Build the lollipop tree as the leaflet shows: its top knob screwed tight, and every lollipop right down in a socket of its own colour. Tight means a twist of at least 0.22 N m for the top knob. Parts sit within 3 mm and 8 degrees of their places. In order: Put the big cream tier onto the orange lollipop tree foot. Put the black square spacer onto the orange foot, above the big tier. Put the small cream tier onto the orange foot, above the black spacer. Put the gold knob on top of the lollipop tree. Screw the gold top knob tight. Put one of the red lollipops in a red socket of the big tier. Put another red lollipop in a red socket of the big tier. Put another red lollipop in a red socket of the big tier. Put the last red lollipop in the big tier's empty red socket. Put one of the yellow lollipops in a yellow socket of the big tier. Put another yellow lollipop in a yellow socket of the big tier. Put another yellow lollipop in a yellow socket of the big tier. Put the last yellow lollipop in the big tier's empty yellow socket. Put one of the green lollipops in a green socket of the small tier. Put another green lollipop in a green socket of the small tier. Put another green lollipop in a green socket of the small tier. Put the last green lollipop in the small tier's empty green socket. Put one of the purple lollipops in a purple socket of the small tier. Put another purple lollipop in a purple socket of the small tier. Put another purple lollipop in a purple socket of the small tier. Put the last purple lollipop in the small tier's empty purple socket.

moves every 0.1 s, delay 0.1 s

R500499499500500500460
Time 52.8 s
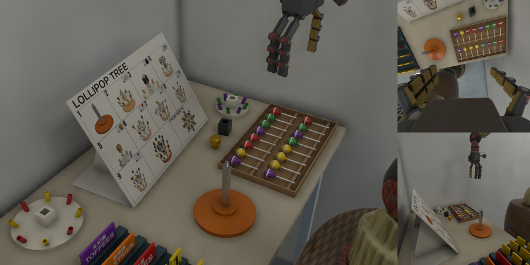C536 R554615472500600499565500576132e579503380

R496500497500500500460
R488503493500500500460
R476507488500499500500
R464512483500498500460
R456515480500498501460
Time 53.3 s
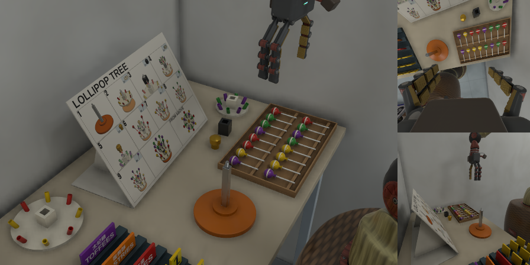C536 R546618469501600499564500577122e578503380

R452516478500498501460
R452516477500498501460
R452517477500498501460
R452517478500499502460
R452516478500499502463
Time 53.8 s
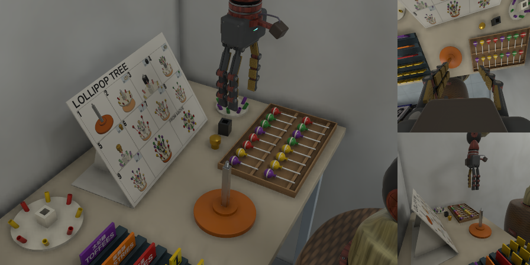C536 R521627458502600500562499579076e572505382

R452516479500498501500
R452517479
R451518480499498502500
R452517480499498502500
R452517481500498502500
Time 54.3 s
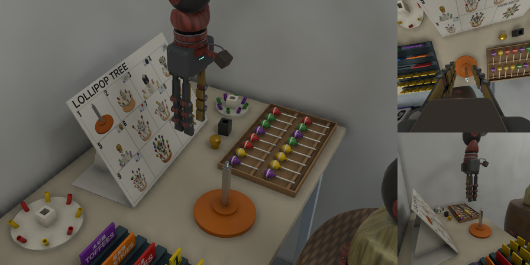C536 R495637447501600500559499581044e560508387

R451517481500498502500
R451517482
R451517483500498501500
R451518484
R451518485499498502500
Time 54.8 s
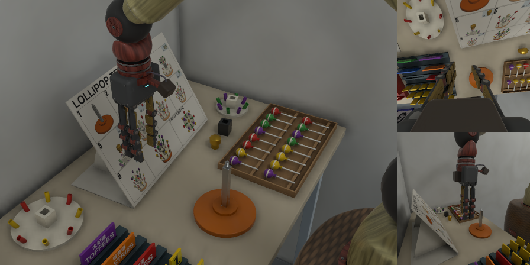C536 R468647437502600500557499582044e542515391

R451518486499498502500
R451518487500498502500
R450519488
R450519489500498501500
R450520491
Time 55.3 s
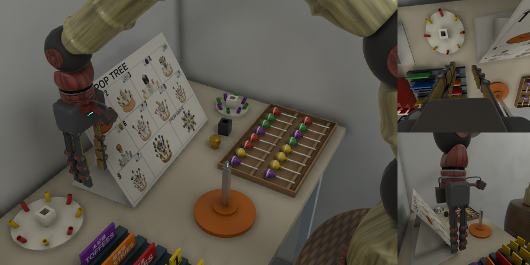C536 R442658429501600500554499584044e522527393

R450520493500498502500
R452522495
R453523498500498502500
R463523500
R478521502
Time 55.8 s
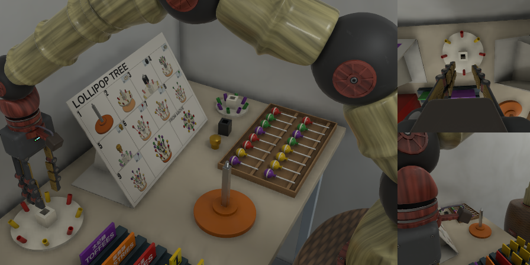C536 R415671426501600500551499586044e502545394

R491513502
R498504502
hold
hold
hold
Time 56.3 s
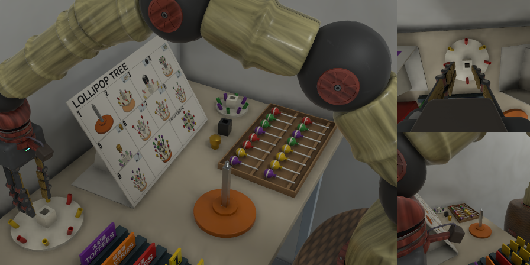C536 R411676426500600500551500586044e497552395

hold
hold
hold
R503496500
R504496500
hold
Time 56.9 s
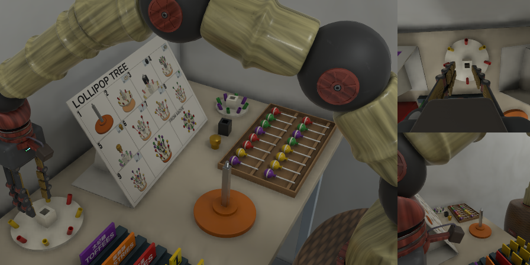C536 R411676426500600500551500586044e497552395

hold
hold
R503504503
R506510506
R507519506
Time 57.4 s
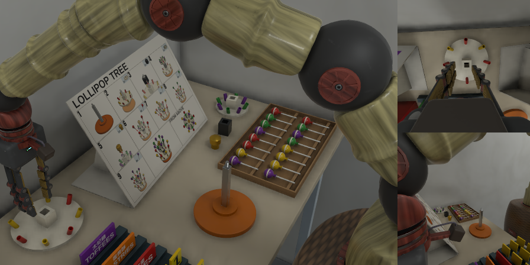C536 R412676427500600500551500586044e497552395

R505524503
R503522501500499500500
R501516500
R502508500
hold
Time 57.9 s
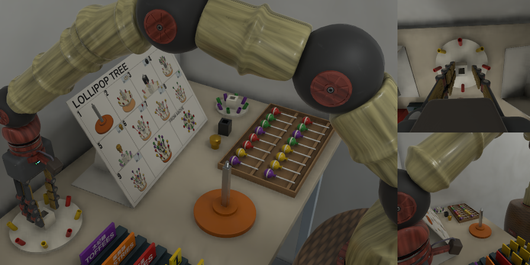C536 R413687428500600500550500586044e495557397

hold
R503494502
R503487502
R502475501
R501467500
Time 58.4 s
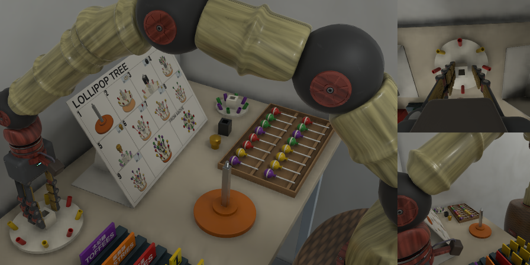C536 R414687428500600500550500586044e496557397

R501470500
R501480501
R501491501
hold
hold
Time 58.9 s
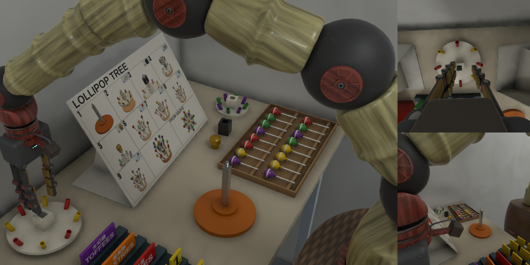C536 R414676429500600500550500586044e498551396

hold
hold
hold
R502501493
R502506487
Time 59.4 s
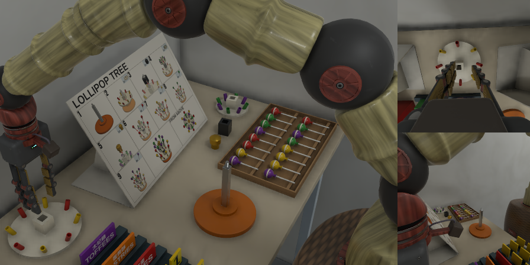C536 R413676428500600500550500586044e498551396

R501516487
R501523492
R502524496
R502518499
R501508500
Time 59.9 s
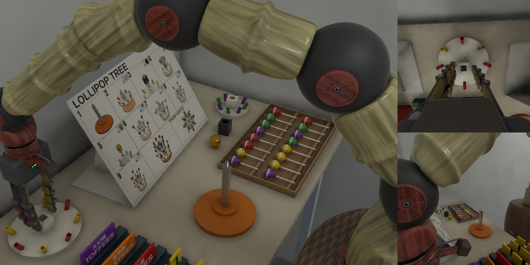C536 R413685423501600500550500586044e496555395

hold
R502498500
hold
hold
hold
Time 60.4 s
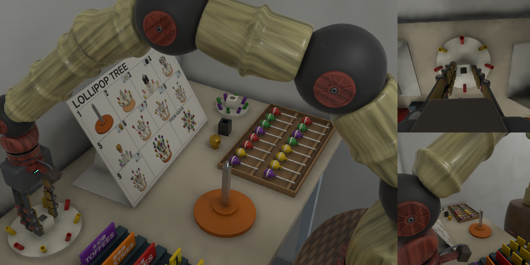C536 R413688424500600500550500586044e495556395

R501498500500500500483
hold
hold
hold
hold
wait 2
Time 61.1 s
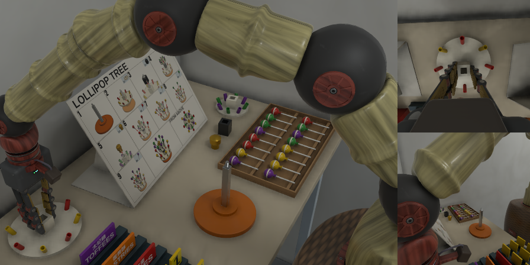C536 R413688424500600500550500586032e495557395

hold
R502494500500500500492
R502488500
R502479499
R505472497
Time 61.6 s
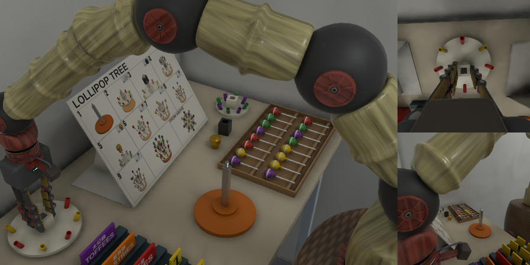C536 R414686424500600500550500586032e495556395

R512466493
R522462488
R531461485
R538463486499500500504
R542466489
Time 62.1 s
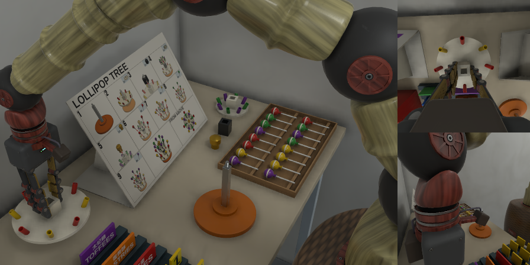C536 R424668418499600501550500586031e505541390

R545470493
R546473495
R548475497
R550477500
R551479502500501499500
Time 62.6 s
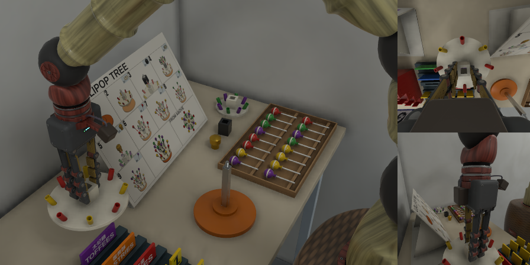C536 R447654415499600500550501586032e526523385

R552482503
R552483505
R551485507
R552487509
R551489510
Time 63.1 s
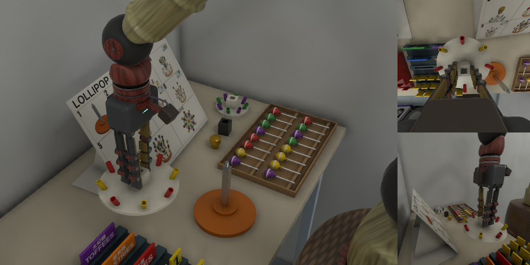C536 R474646417499600500551501586032e547512381

R550491511
R542494510
R530496507
R517497504
R507498502
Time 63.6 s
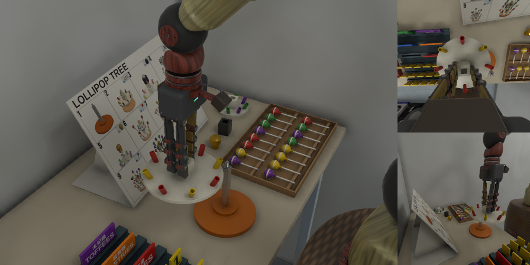C536 R494643422499600499551501586032e562507378

hold
hold
R502498500
hold
hold
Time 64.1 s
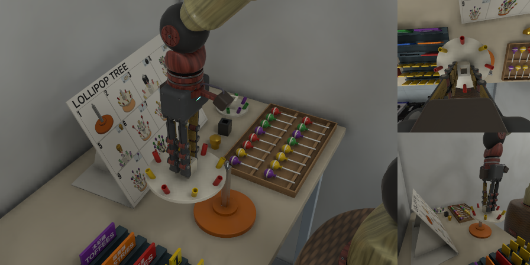C536 R495643422500600500551500586032e563507377

R502498500
hold
hold
R502498500
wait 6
R508498505
R516498510
R528497518501501500500
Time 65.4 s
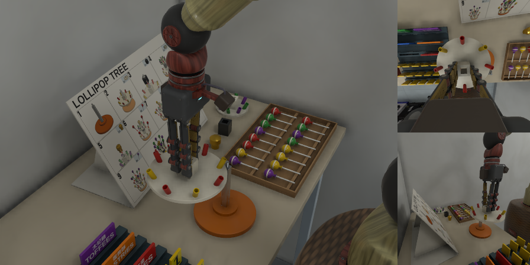C536 R496644423500600500551500586032e564507377

R537497525
R542498528
R539499527
R527505518
R514511509
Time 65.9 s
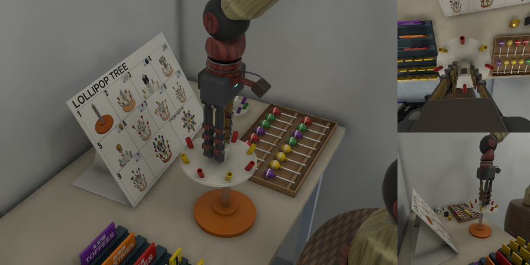C536 R514643435499600500552501586032e570506377

R505513502
R501511500501500500500
R501509499
R502507499
R502504499
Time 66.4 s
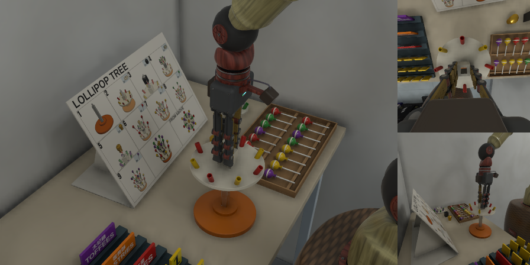C536 R517650437500600501552499586032e568508381

R501500500
hold
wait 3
R500498500
hold
hold
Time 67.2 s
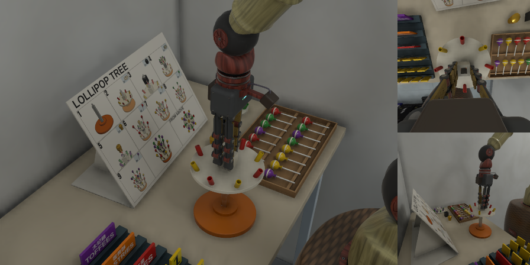C536 R517652437500600501552500586032e567508381

hold
R501505500
R501513500
R501525500
R501534500
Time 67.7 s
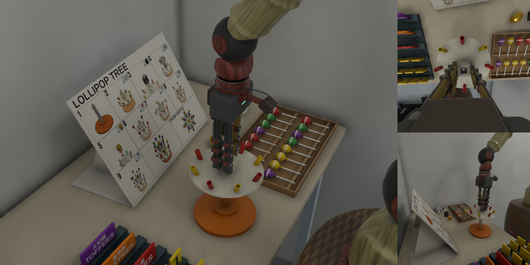C536 R517656437500600501552500586032e566509383

R501539500
R501539500
R501532500502501501500
R501525500
R501516500
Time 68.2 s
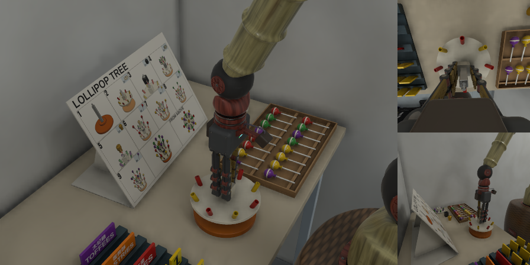C536 R517676437500600501552499585032e556517394

R501509500
hold
R501499500
hold
hold
R501499500500500500514
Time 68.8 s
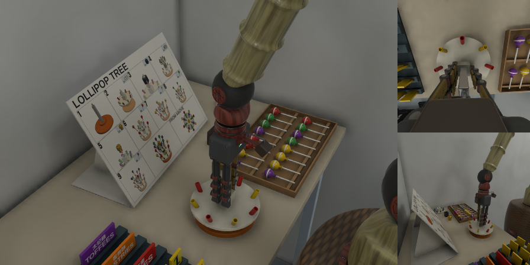C536 R517680437499600501552499585032e553520397

R501499500500500500512
hold
hold
hold
hold
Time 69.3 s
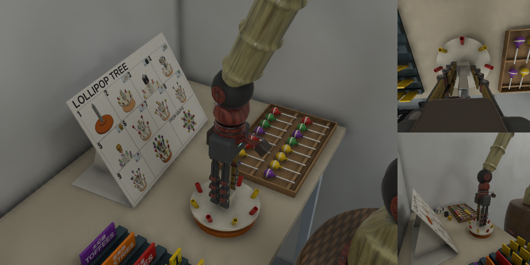C536 R517680437500600501552499585044e553520397

R501494499
R501486500
R501474500
R501461500
R501452499
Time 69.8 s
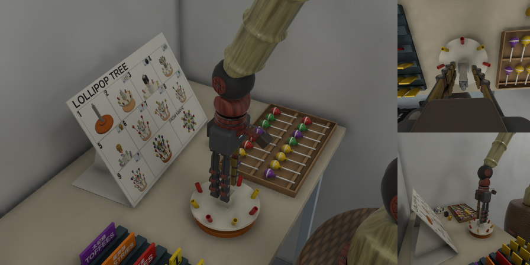C536 R517673437499600501552499585044e556517394

R501447499
R501449507499499499500
R502456521499498499500
R503470536499498500500
R505487547499498500500
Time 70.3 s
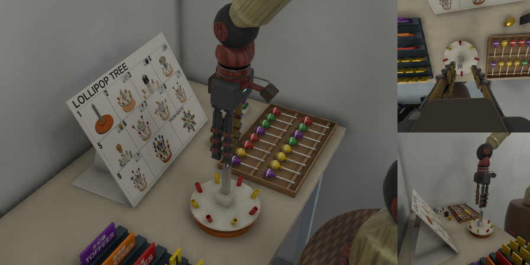C536 R517648442499600501551499586044e567508382

R505501552499498499500
R505509553500497499500
R505513552501497500500
R505515551501497500500
R505517550
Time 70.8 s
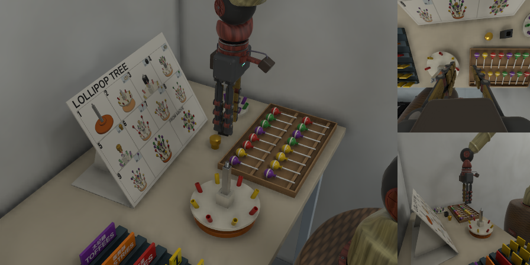C536 R519651469499600499547501588044e562513399

R504519550502498500500
R504520550502497500500
R504520549501497500500
R504520549501497500500
R503520549502497500500
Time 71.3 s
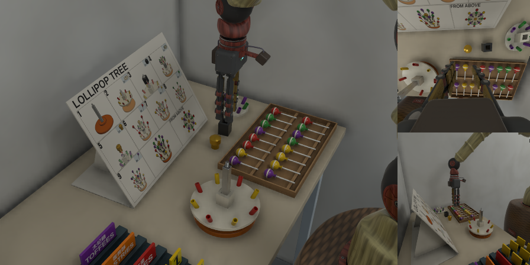C536 R520661496500600498542502591044e556524420

R504520548502497500500
R504520547
R503519538501498500500
R502519523
R501514510
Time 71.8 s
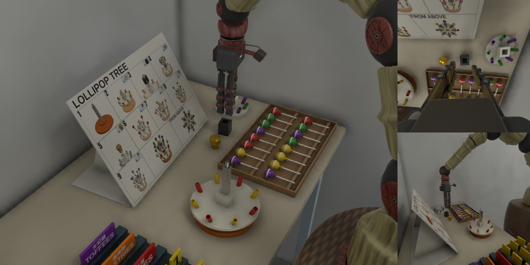C536 R521673519500600498538502592044e553540439

R501506502
R500500499
R500498499
hold
hold
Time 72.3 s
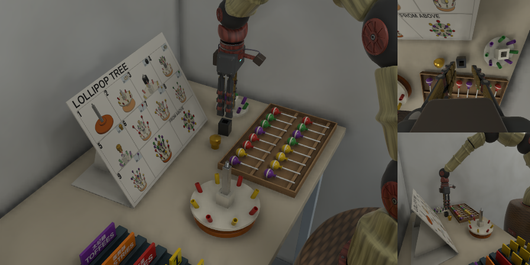C536 R522676521500600499538501592044e553543442

hold
hold
R499497497
hold
hold
hold
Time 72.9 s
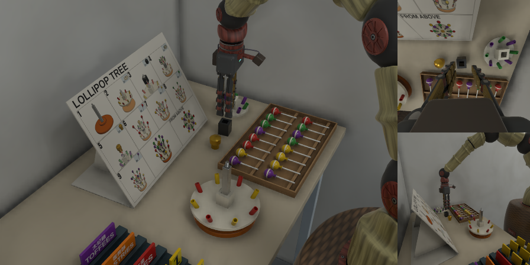C536 R521675521500600500538501592044e553543442

R498505497
R496512495501499499500
R496520494
R497524496
R499523497
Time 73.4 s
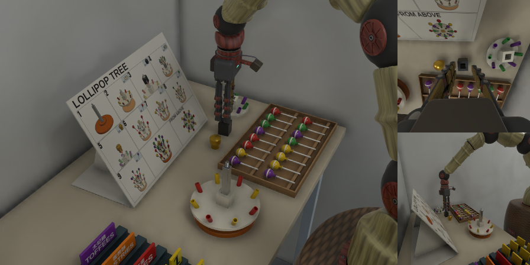C536 R520681520501600500537500593044e551545443

R500517498
R500507498
hold
hold
hold
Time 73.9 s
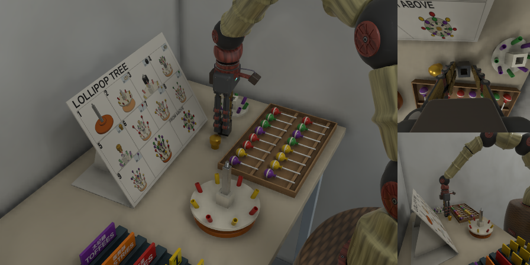C536 R520689519501600500537500593044e550550445

R500499499500500500483
hold
hold
hold
hold
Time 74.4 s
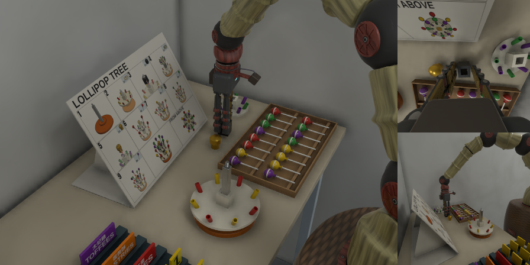C536 R520689519501600500537500593039e550550445

hold
hold
R500498499500500500493
R500496499500500500504
R501490499
R501483498
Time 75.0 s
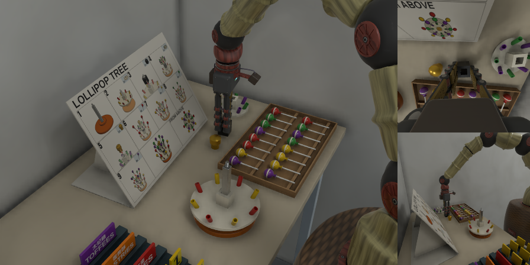C536 R520689519501600500537500593031e550550445

R500475495
R499470490
R497466477500502500500
R495465464500503500500
R493465456500503500500
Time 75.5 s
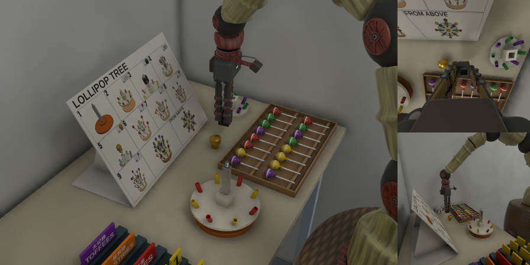C536 R519676515500600501538499592031e552540438

R492468452499503500500
R492472451
R492473451498502500500
R492474450499503500500
R492475448499503500500
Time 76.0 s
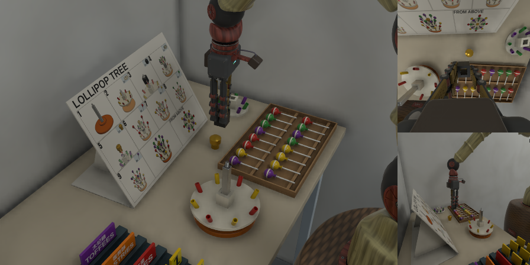C536 R515661491500600501543499590031e554524418

R493477447499503500500
R493478448498503500500
R494480448498503500500
R495481447499503500500
R497484447499503500500
